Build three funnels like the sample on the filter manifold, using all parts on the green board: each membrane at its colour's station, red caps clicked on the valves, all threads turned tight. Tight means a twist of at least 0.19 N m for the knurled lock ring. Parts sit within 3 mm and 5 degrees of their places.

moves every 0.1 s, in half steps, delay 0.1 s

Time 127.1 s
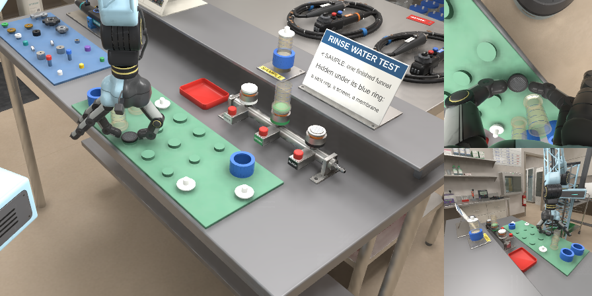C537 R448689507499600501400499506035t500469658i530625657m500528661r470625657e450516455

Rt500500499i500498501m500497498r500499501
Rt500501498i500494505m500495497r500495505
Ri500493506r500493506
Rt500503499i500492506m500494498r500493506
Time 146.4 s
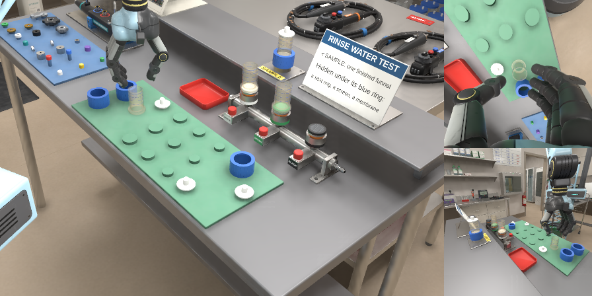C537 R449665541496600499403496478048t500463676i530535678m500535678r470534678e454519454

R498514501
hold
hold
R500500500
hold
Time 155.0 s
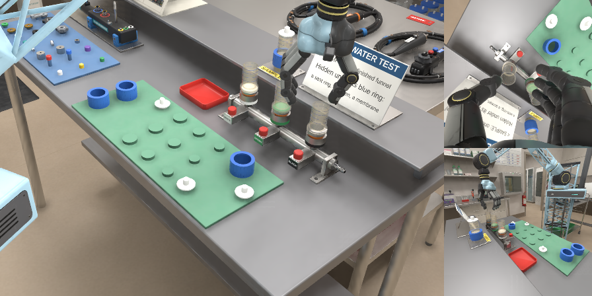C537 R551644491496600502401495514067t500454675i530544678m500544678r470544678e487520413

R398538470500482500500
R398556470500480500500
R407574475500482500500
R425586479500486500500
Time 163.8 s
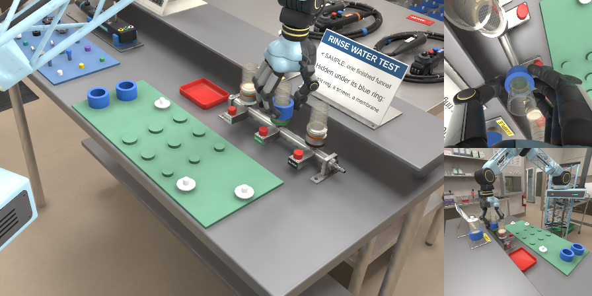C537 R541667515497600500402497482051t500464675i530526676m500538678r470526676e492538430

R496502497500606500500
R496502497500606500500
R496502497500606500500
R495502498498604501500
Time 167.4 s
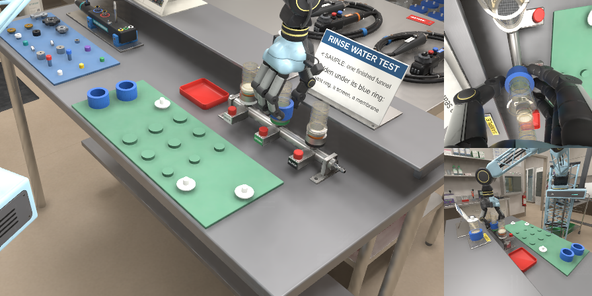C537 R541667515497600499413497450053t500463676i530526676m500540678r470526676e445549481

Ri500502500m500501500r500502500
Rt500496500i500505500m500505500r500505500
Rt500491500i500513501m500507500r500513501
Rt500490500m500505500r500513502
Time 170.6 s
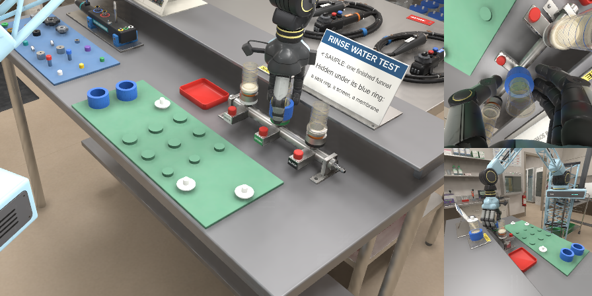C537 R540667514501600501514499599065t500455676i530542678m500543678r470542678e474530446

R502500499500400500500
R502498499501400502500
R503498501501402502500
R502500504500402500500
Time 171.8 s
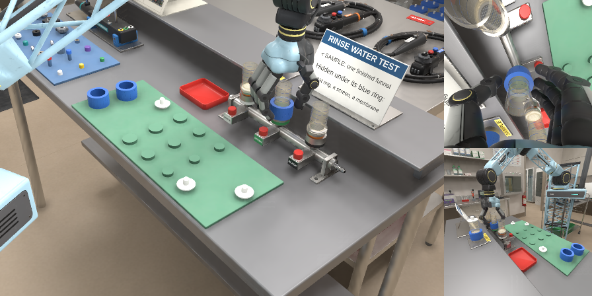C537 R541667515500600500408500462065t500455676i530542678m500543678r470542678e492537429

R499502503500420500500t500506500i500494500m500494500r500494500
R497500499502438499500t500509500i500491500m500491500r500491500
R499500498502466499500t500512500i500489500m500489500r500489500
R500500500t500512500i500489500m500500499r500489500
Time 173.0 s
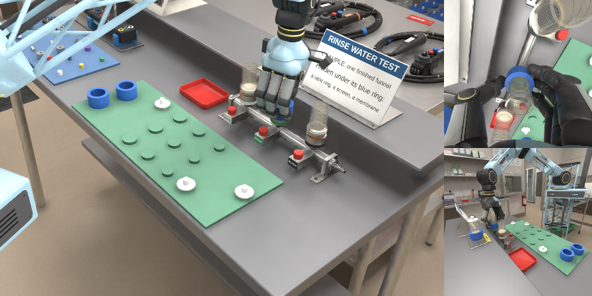C537 R541667515501600501444501417051t500465675i530526677m500539678r470524677e496540424

R501498497500594500500r500498499
R501498497500602500500
R498500496500604500500
R498500496500604500500
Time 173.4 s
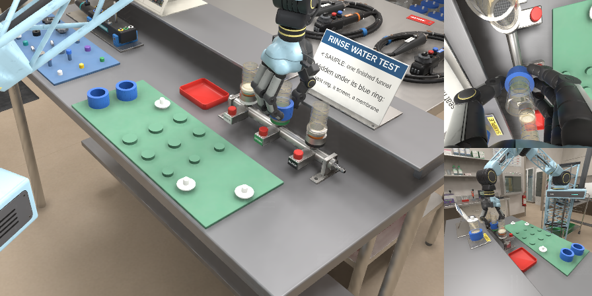C537 R541667515500600500407501463050t500465675i530526677m500539678r470524677e492537429

R498498496500604500500
R496498497498604501500
R496500497498604501500
R496500497500604500500
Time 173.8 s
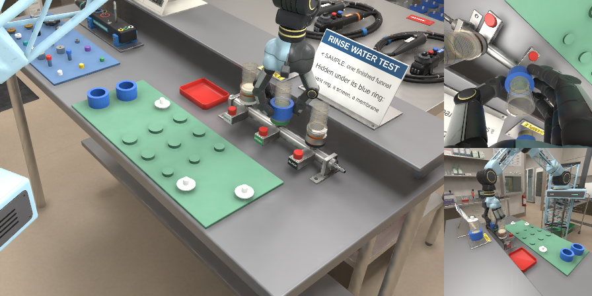C537 R541667515500600500406500533050t500465675i530525677m500539678r470524677e486534435

R495500498499604498500
R495500498499602498500
R495500498498602501500
R496500500500604500500
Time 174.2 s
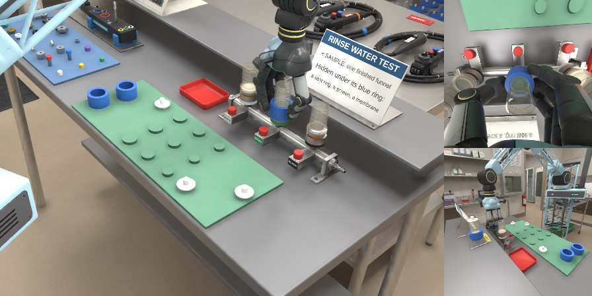C537 R541667514501600500450500587050t500465675i530526677m500539678r470524676e480532441

R496500500500604500500
R494500501500604500500
R495500503498604501500
R495500503498604501500
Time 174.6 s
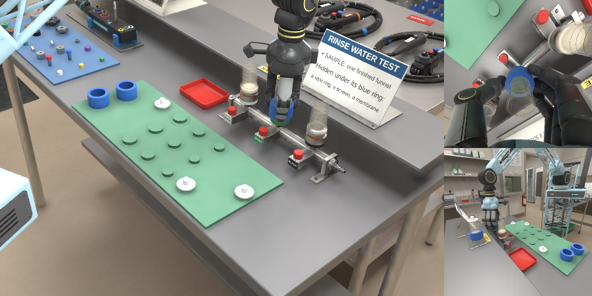C537 R541667514500600500519500598050t500465675i530526677m500539678r470524676e474531448

R495500503499602498500
R497500504499602498500
R497500504500602500500
R497500504500604500500
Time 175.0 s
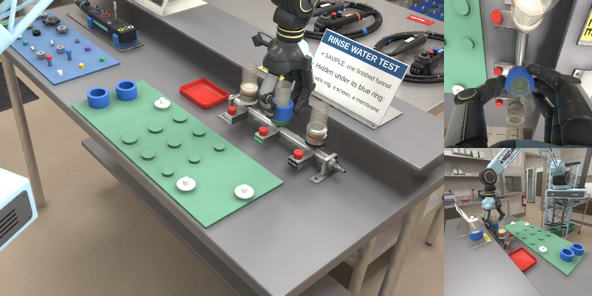C537 R540667514500600500579500561050t500466675i530526677m500539678r470524676e468531454

R499500503500604500500
R500500504498602501500
R500500504498602501500
R500500504500602500500
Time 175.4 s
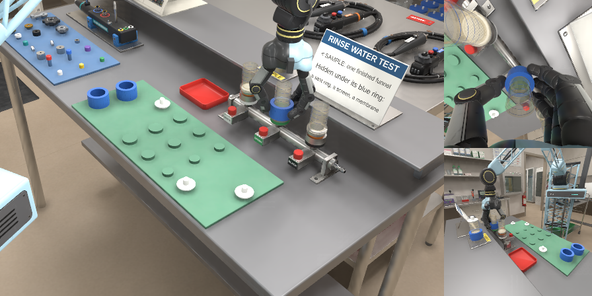C537 R540667515500600500600500494050t500466675i530526677m500539678r470524676e462532461

R501500502500602500500
R501500502500602500500
R503500501500602500500
R503500501500602500500
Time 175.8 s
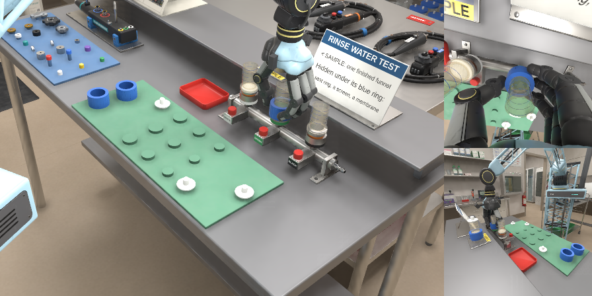C537 R540667515500600500572501430050t500466675i530526677m500539678r470524676e456535467

R503500501500602500500
R502500499500600500500
R502500499500598500500
R502500499500598500500
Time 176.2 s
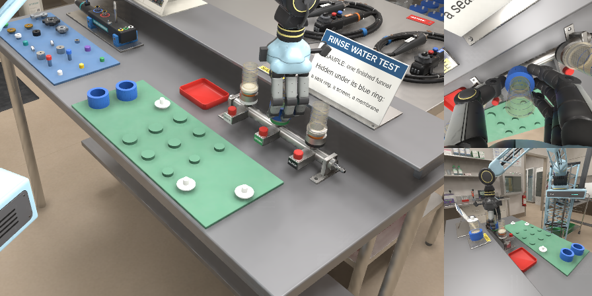C537 R540668515500600501509501400050t500466675i530526677m500539678r470524676e451539473

R501500497500598500500
R501500497500598500500
R501500497500598500500e476528527
R501502497500590500500
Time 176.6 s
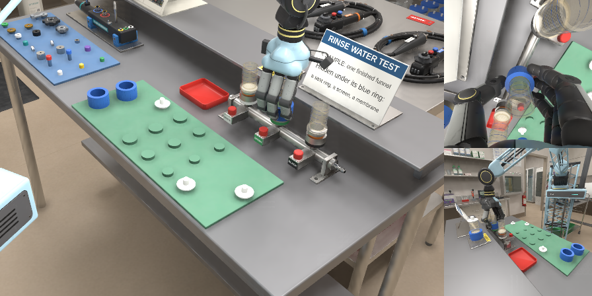C537 R541668515500600501444501417050t500465675i530526677m500539678r470524676e446543478

R500500496500578500500
R498500496500556500500t500508499i500499500m500492499r500499500
R499500498500528500500t500501500i500499500m500499500r500499500
R499498498500508500500t500499500i500501500m500501500r500501500
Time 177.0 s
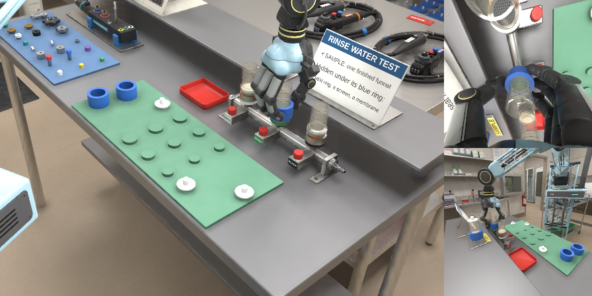C537 R541668515500600501409500458051t500465676i530526677m500539678r470524677e443548482

hold
Rt500500499i500502500m500501500r500502500
Rt500500499i500502500m500501500r500502500
Rt500496500i500505500m500505500r500505500
Rt500492500i500513501m500508500r500513501
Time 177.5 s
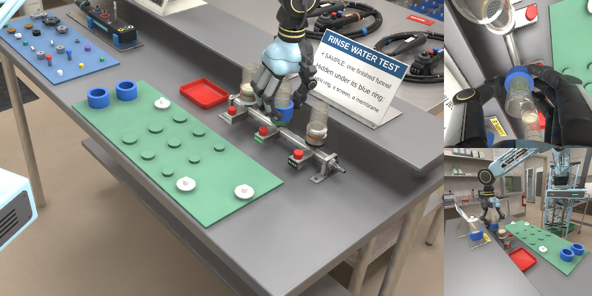C537 R541667515500600501408500462055t500463675i530528677m500541678r470526677e442548482

Rt500490500i500513501m500507500r500514501
Rt500494500i500511501m500503500r500512501
R500500500500492500500t500498500m500500499
R498500501500464500500m500498499
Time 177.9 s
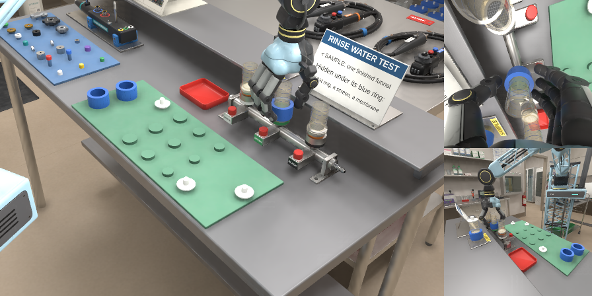C537 R541667515500600501408500461070t500455676i530541678m500548678r470540678e442548482

R498500501500436500500m500497500
R500500500500416500500m500497500
R498500501500406500500m500497500
R498500501500402500500
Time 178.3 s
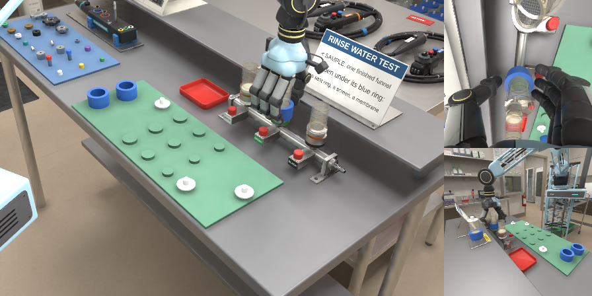C537 R541668515500600500434500424066t500455676i530542678m500545678r470542678e445545479

R498500501500402500500m500498500e519482481
R497500499500402500500
R498500501500402500500
R497498499501402502500
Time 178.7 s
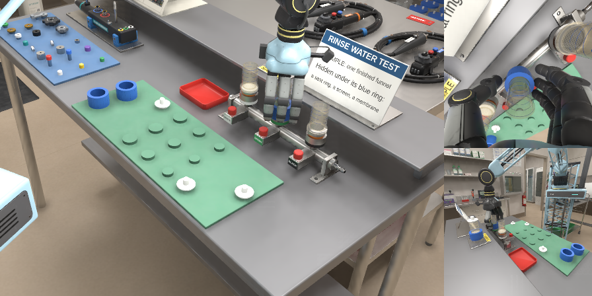C537 R540668515500600500497500400064t500455676i530542678m500543678r470542678e449541475

R499500498501402502500
R497498499500400500500
R497500499500398500500
R497500499500398500500
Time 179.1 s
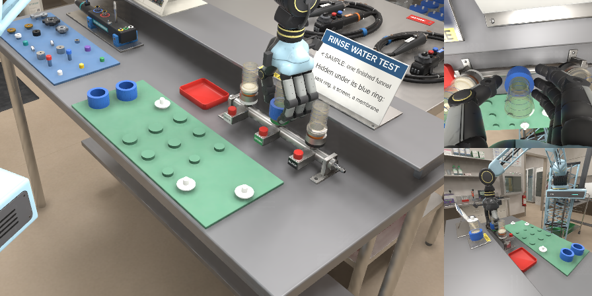C537 R540668515500600500562500422064t500455676i530542678m500542678r470542678e454537469

R501500497501398502500
R498498496501398502500
R499498498501398502500
R499498498500398500500
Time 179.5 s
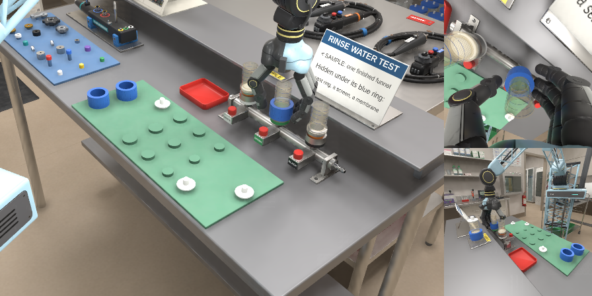C537 R540668515499600499598500482064t500455676i530542678m500542678r470542678e460534463

R501498497500396500500
R501500497500396500500
R501500497501398502500
R502500499501398502500
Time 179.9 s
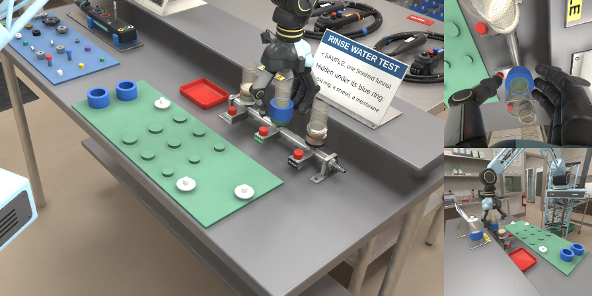C537 R540668514500600499586500552064t500455676i530542678m500542678r470542678e466532457

R502498499500398500500
R502500499500398500500
R502500499500398500500
R502500499501396502500
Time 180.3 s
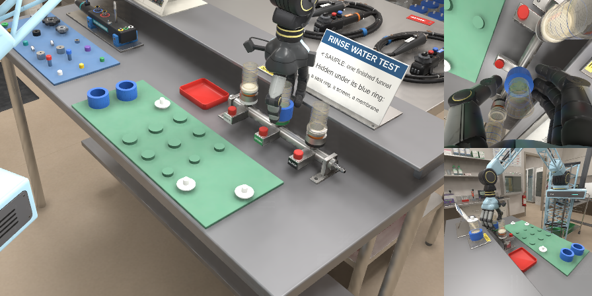C537 R540668514501600499531501595064t500455676i530542678m500542678r470542678e472531450

R502498499501396502500
R502500499500398500500
R503500501500398500500
R501500502500398500500
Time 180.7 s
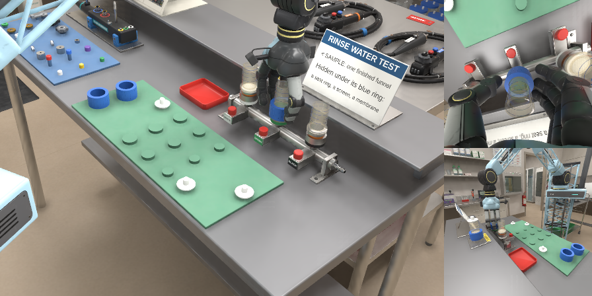C537 R541667514501600499460501592064t500455676i530542678m500542678r470542678e478531443

R503500501501396502500
R501500502501396502500
R501500502500398500500t500501500i500499500m500499500r500499500
R499500503502412499500t500504500i500495500m500496500r500496500
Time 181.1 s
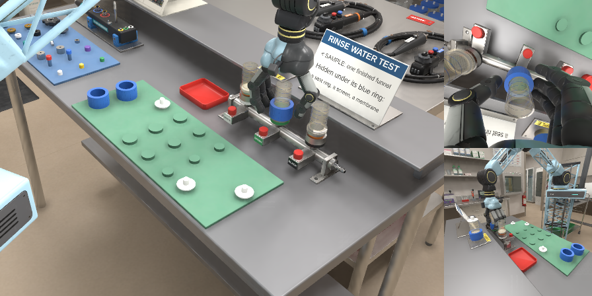C537 R541667515500600500409500542064t500455676i530542678m500542678r470542678e485533437

R498500501500428500500t500508500i500492500m500492500r500492500
R500500500501456502500t500511500i500489500m500490500r500490500
R501500502501480502500t500512500i500489500m500493500r500488500
R502500499t500501500i500499500m500499500r500501500
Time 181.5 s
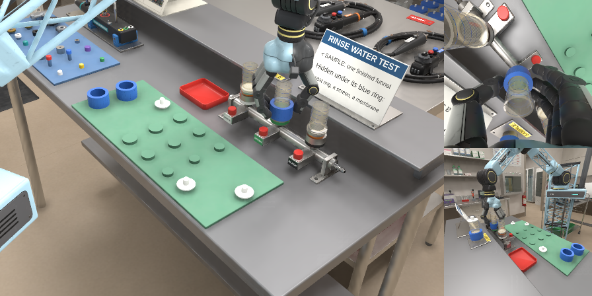C537 R541667515500600500400500500052t500462676i530534678m500538678r470534678e489535432

Rt500504499i500500499m500496499r500501500
Rt500509497i500499499m500492498r500500499
Rt500513497i500496499m500490498r500495499
Rt500512497
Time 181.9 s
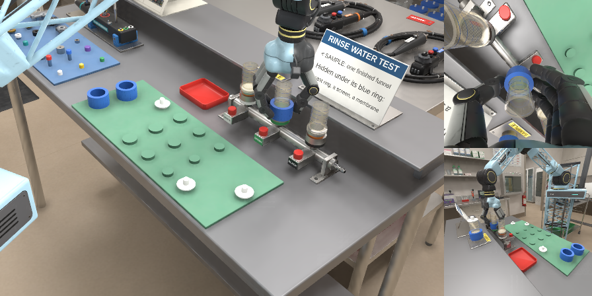C537 R541667515500600501400500499051t500464676i530531677m500538678r470532678e489536432

R499500498500512500500t500514497i500495499m500487498r500494499
R497500499499536498500i500496499
R497500499499564498500i500496499m500486498r500496499
R496500497500586500500m500485498
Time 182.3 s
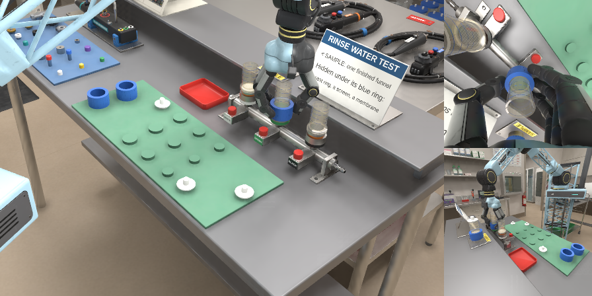C537 R541667515501600500401500515051t500465675i530527677m500539678r470526677e488535433

R496500497500596500500
R496500497500600500500
R495500498497600499500
R495500498497600499500
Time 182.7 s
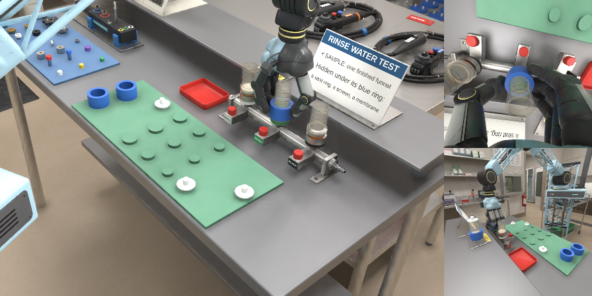C537 R541667514500600501430500572050t500465676i530526676m500539679r470525676e483533438

R496500500499600498500
R496500500500600500500
R496500500500600500500
R494500501498600501500
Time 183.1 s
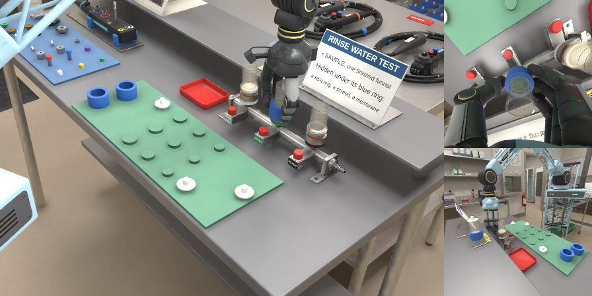C537 R541668514500600500492500600050t500465676i530526676m500539679r470525676e477531444

R494500501497600499500
R495502503497600499500
R495500503500600500500
R496500502500600500500
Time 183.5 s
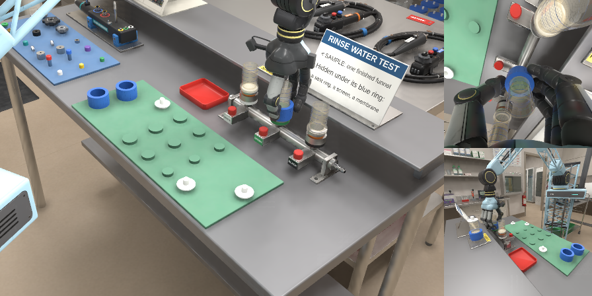C537 R540668514500600500557500582050t500465676i530526676m500539679r470525676e471531451

R497502504498600501500
R497502504498600501500
R497502504500600500500
R497502504500600500500
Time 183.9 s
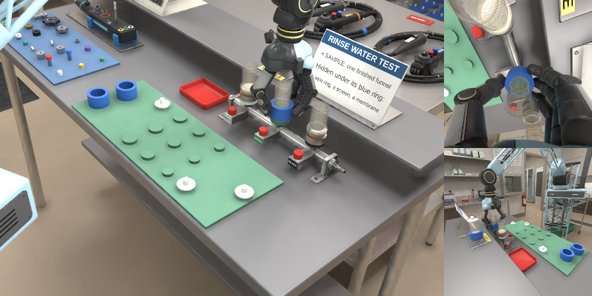C537 R540668514500600500596500527050t500465676i530526676m500539679r470525676e465532457

R497502504498600501500
R500502504498598501500
R500502504500598500500
R501502502500598500500
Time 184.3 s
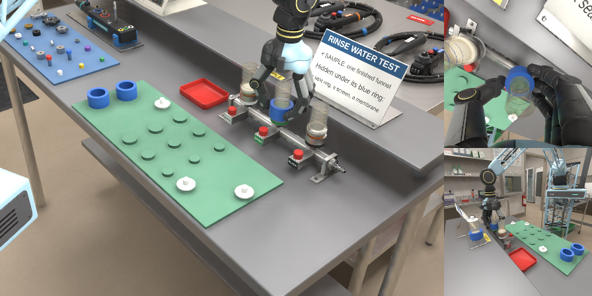C537 R540668515500600500591500459050t500465676i530526676m500539679r470525676e459534464

R501502502500598500500m500484497
R501502502501598502500
R503502501501600502500
R503502501500600500500
